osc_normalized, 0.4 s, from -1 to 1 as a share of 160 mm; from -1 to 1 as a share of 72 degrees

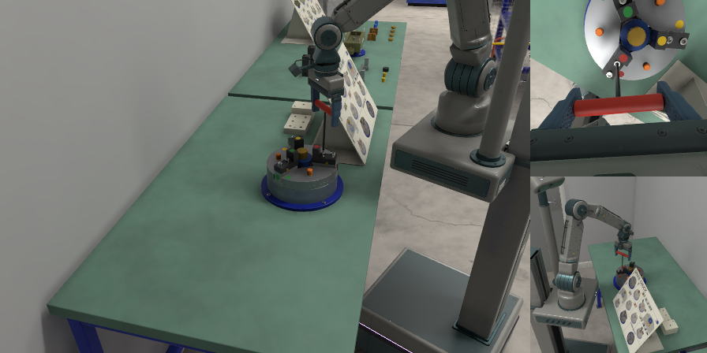R 309 359 1090, -1 -2 -100, 90 -43 0, 95. Base. Camera -357 1366 1679, 56 -62 -55, -76 -65 -4

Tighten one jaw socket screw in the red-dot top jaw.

[0.017, 0.010, 0.001, 0.001, 0.001, 0.665, -0.55, 0.000, 0.000, 0.000]
